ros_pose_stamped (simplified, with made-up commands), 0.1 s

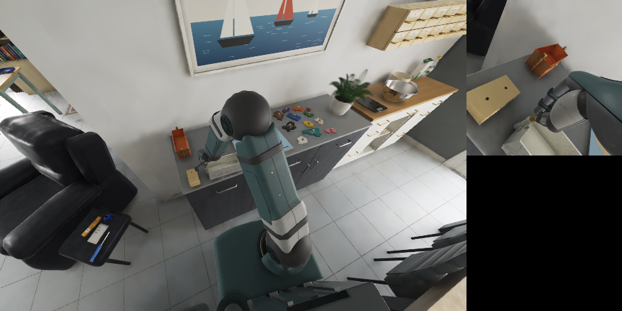R 532 210 106, 0 0 -100, 93 38 0, 0, tips 15 42 123, 21 52 125, 4 51 125. Base. Head -12 52. Camera 14 157 809, 61 -13 -78, -21 -98 0
pose: {position: {x: 0.5319, y: 0.2099, z: 0.1057}, orientation: {x: -0.558, y: -0.830, z: 0.000, w: 0.001}}
gripper: {position: 0.0000}
thumb: {thumb_x: 0.0150, thumb_y: 0.0423, thumb_z: 0.1228}
index: {index_x: 0.0211, index_y: 0.0521, index_z: 0.1251}
middle: {middle_x: 0.0037, middle_y: 0.0510, middle_z: 0.1245}
base: {forward: 0.0000, left: 0.0000, turn_left: 0.000}
head: {pan: -0.208, tilt: 0.901}

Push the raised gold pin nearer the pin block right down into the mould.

pose: {position: {x: 0.5327, y: 0.1970, z: 0.1255}, orientation: {x: -0.566, y: -0.825, z: -0.013, w: -0.007}}
gripper: {position: 0.0350}
thumb: {thumb_x: 0.0150, thumb_y: 0.0163, thumb_z: 0.1248}
index: {index_x: 0.0221, index_y: 0.0801, index_z: 0.1271}
middle: {middle_x: 0.0037, middle_y: 0.0720, middle_z: 0.1255}
base: {forward: 0.0002, left: 0.0000, turn_left: 0.000}
